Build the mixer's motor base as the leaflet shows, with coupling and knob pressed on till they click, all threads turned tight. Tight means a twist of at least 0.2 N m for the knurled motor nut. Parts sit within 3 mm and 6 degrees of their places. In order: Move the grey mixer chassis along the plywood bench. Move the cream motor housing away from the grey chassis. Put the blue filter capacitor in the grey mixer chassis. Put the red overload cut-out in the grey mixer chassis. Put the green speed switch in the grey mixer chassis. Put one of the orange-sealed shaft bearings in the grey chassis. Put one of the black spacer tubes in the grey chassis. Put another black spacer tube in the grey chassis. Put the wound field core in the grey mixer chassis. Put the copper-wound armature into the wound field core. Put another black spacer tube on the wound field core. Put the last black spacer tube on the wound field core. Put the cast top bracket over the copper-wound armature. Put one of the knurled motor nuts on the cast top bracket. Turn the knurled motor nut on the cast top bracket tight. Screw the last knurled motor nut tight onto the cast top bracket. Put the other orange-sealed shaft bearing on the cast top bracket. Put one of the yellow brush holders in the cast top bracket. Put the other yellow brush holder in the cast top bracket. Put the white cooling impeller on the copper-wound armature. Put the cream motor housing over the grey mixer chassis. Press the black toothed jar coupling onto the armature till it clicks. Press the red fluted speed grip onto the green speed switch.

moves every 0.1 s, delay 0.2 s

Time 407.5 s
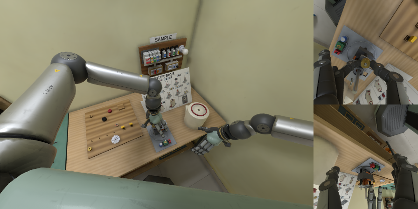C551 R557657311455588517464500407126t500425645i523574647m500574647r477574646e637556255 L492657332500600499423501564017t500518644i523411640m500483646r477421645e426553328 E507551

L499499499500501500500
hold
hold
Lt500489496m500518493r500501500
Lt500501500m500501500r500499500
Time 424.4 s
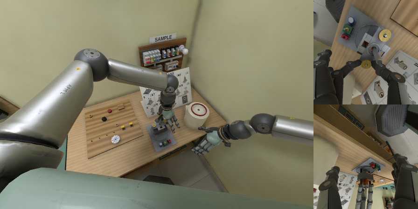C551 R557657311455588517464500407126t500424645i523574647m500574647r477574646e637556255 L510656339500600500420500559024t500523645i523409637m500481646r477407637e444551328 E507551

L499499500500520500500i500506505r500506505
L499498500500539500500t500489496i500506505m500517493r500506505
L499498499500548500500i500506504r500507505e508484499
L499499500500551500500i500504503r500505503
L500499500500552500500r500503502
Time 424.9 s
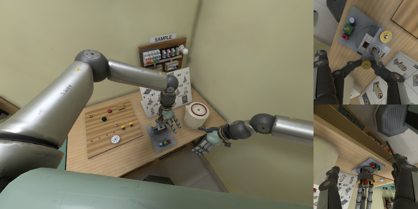C551 R557657311455588517464500407126t500424645i523574647m500574647r477574646e637556255 L510656339500600499430500571018t500520644i523407637m500484645r477406637e444551328 E507551

L500498499500551499500i500499499r500505503
L500498499500551499500e509483497
L500498499500551500500
L501498499500541500500t500493498i500501500m500511496r500501501
L501498498500511500500t500498499i500500501m500503499r500498499
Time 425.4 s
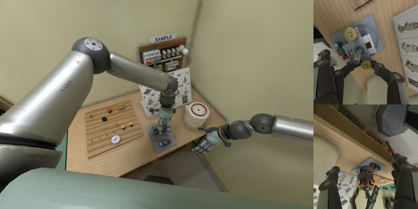C551 R557657311455588517464500407126t500424645i523574647m500574647r477574646e637556255 L510656339500600500519500598018t500520644i523412640m500484645r477414642e448542327 E507551

L500498498500481499500t500501500m500499500
L500499498500461499500
L499500499500452500500t500501500
L498500499500449500500m500500499
L497499499501448500500e496514501
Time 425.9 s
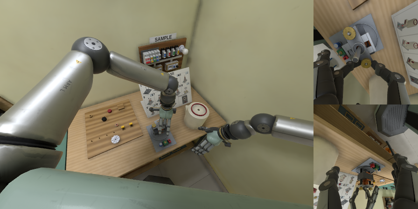C551 R557657311455588517464500407126t500424645i523574647m500574647r477574646e637556255 L510656339500600499505501600022t500521644i523412640m500482646r477413641e448542327 E507551

L498499498501448500500
L499499499500449500500i500485489m500500501r500485488
L499500499500449500500t500501500m500499501
L499500499500456500500t500496499i500491493m500505499r500490492
L499499499500475500500t500491497i500501500m500513495r500502502
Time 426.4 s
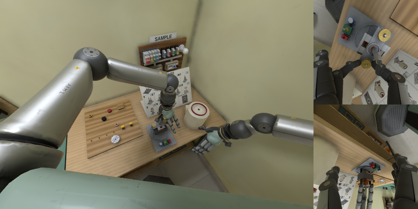C551 R557656311455588517464500407126t500424645i523574647m500574647r477574646e637556254 L510655339500600500420500560024t500522644i523404635m500481646r477406636e444550328 E507551

L499499499500492500500t500488496i500505504m500517493r500506505
Li500506505r500506505
Lt500489497i500506505m500516494r500506505
L498499499500504500500i500507505r500507505e503496501
L498499499500515500500e504492500
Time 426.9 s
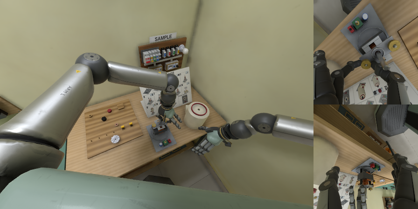C551 R556656311455588517464500407126t500424645i523574647m500574647r477574646e637556254 L510655339500600500405500532018t500520644i523405635m500484645r477405636e443554328 E507551

L499499499500527500500r500503502
L499499499500539499500i500503502
L499499499500548499500
L499499499500551500500
L499499499500551500500e510485498
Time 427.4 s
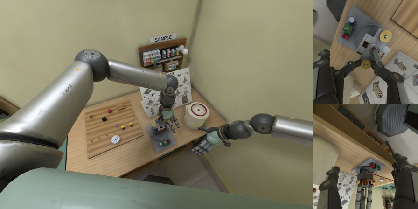C551 R556657311455588517464500407126t500424645i523574647m500574647r477574646e637556255 L510656339500600500430501572018t500519644i523412640m500484645r477414642e444551328 E507551

L500499499500551500500
L500499499500551500500
L500499498500551500500
L500499498500541500500t500493498m500511497r500499499e509487497
L500499498500511500500t500498499m500503499r500499500
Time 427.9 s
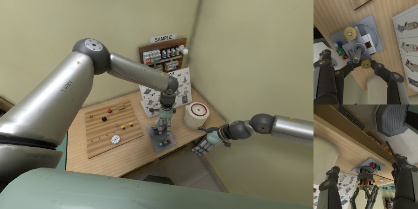C551 R557657311455588517464500407126t500424645i523574647m500574647r477574646e637556255 L510656339500600500519500598018t500519644i523413641m500484645r477413642e448543327 E507551

L500499498500481499500t500501500m500499500
L499499498500461499500r500499499
L498499499500452500500t500501500
L498500499500449500500m500500499e495515502
L498500499500448500500i500499499m500499500r500498499
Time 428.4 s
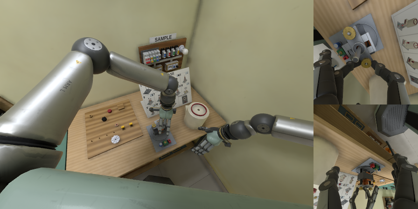C551 R556657311455588517464500407126t500424645i523574647m500574647r477574646e637556255 L510656339500600500505500600022t500521645i523413641m500482646r477414642e448543327 E507551

L498499499500449500500m500499500
L499499499500448500500t500501500i500484488m500500501r500484488
L499499499500448500500t500499500m500499501e497513501
L499499498500459500500t500495499i500491493m500507498r500490492
L499499499501489500500t500489497i500501501m500515495r500501500
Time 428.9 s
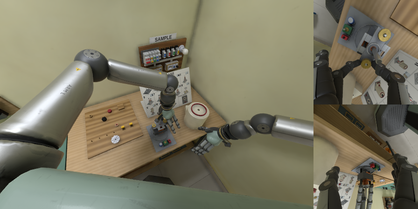C551 R556657311455588517464500407126t500424645i523574647m500574647r477574646e637556255 L510656339500600499420501560024t500522645i523405635m500481646r477405635e444551328 E507551

L499500499500519500500t500487496i500506505m500518493r500506505
L499499499500539500500i500506505m500516494r500506505
L499499499500548500500t500488496i500507505m500517494r500506505
L499499499500551500500i500506504r500506505e507484499
L499499499500552500500i500504503r500505504
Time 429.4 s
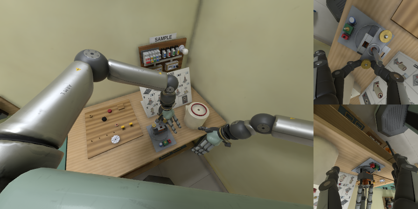C551 R557657311455588517464500407126t500424645i523574647m500574647r477574646e637556255 L510656339500600500430500571018t500520644i523405636m500484645r477404635e444551328 E507551

L499499499500551500500i500506504
L500499499500551500500
L500499499500551500500i500502501r500501501e510485497
L500499499500542500500t500492497m500511496
L500499498500511500500t500498499i500498499m500503499r500499499
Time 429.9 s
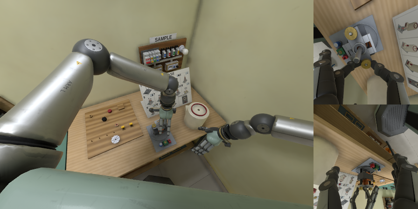C551 R557657311455588517464500407126t500424645i523574647m500574647r477574646e637556255 L510656339500600500519500598018t500519644i523414642m500484646r477412640e448544327 E507551

L500499498500481499500t500501500m500499500
L499499499500461499500
L499499499500451500500t500501500r500501501e496514502
L498500499500449500500t500501500m500499500
L498500499501449500500t500501500r500501501
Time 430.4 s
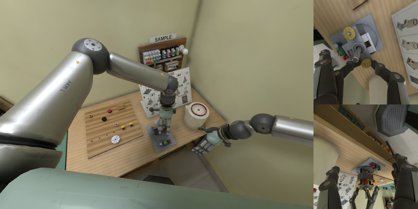C551 R557657311455588517464500407126t500424645i523574647m500574647r477574646e637556255 L510656339500600499504501600022t500521645i523412640m500482646r477411640e448543327 E507551

L498500499500449500500r500499500
L498499499500449500500t500498500i500486489m500502500r500486488e496514501
L498499499500448500500t500499500m500501500
L499499498500459500500t500494498i500490492m500508497r500489492
L499499499500489500500t500490497i500500499m500516494r500497498
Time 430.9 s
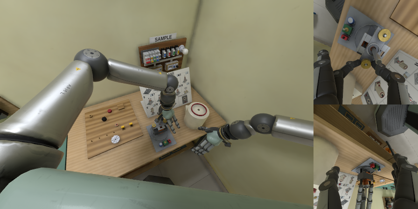C551 R557657311455588517464500407126t500424645i523574647m500574647r477574646e637556255 L510656339500600500420500560023t500522645i523405636m500481646r477407637e444551328 E507551

L499499499500519500500t500488496i500506504m500518493r500503502
L499499499500539500500i500507506r500506505e506487500
L499499499500549500500t500489496i500505503m500518493r500506505
L499499499500551500500i500502502r500507505
L499499499500550500500i500503502r500505503
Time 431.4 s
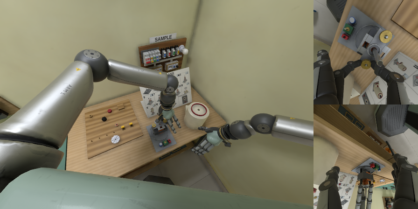C551 R557657311455588517464500407126t500424645i523574647m500574647r477574646e637556255 L510656339500600499431500572018t500520644i523408638m500484645r477405636e444551328 E507551

L500499500500552500500t500488496i500506503m500517494r500503502e509484498
L500499499500552500500i500504503r500504502
L500499499500551499500i500504502m500517493r500505503
L500499499500541499500t500493498m500511496r500502501
L500499498500510500500t500498499i500500499m500503499r500498499
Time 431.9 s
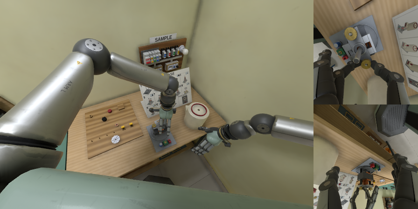C551 R557657311455588517464500407126t500424645i523574647m500574647r477574646e637556255 L510656339500600500519500598018t500520644i523413641m500484646r477413641e448543327 E507551

L500499498500481500500t500501500m500499500r500496498e501503500
L500499498500461500500
L499499499500452500500t500501500m500499500
L498499499500449500500i500499500
L497500499501449500500t500501500m500499500
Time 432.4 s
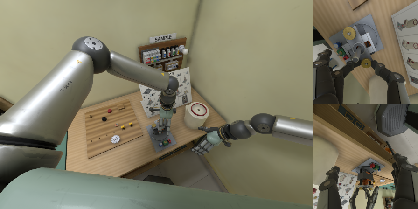C551 R556657311455588517464500407126t500424645i523574647m500574647r477574646e637556255 L510656339500600499504501600022t500522645i523414641m500482646r477410639e448542327 E507551

L498500499501449500500t500500499r500499499
L499499499500449500500t500498500i500484488m500502500r500487490e497513501
L499499499500448499500t500499500m500501500
L499499499500460500500t500495499i500490493m500509497r500490492
L499500499500490500500t500490497i500504503m500516494r500499499
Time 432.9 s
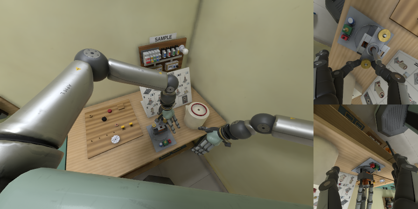C551 R557657311455588517464500407126t500424645i523574647m500574647r477574646e637556255 L510656339500600500420500560023t500522644i523405636m500481647r477406636e445551328 E507551

L499500499500519500500t500489496m500519492r500505504
L499499499500538500500i500506505m500517493r500506505
L499499499500548500500t500489496i500507505m500518493r500505504e508485499
L499499499500551500500i500507505r500504503
L499499499500552500500
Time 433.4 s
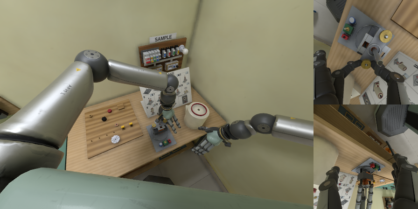C551 R557657311455588517464500407126t500424645i523574647m500574647r477574646e637556255 L510656339500600499430500571018t500520644i523405636m500484646r477407637e444552328 E507551

L499499499500551500500i500505503m500517493
L500499499500551500500e508484498
L500499499500551499500
L500499499500545499500i500503502r500501501
L500499499500526500500
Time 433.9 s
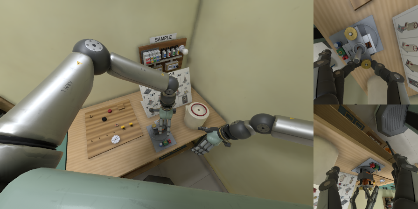C551 R557657311455588517464500407126t500424645i523574647m500574647r477574646e637556255 L510656339500600500519500598018t500520644i523414641m500484646r477410639e448544327 E507551

hold
hold
L500498498500487499500i500499499m500515494
L500498498500474499500t500495499i500499500m500507498e497506501
L500499499500461500500t500501500m500501500
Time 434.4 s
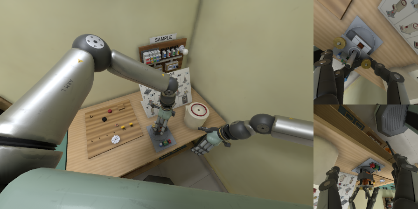C551 R557657311455588517464500407126t500424645i523574647m500574647r477574646e637556255 L510656339500600500548500588018t500520644i523416643m500484646r477411640e450540327 E507551

L500499499500453500500m500499500
L499499499500449500500t500501500
L498499499501448500500t500501500i500501500m500499500
L498500499501448500500m500500499e496515501
L498500498500449500500t500499500i500482486m500502500r500486489
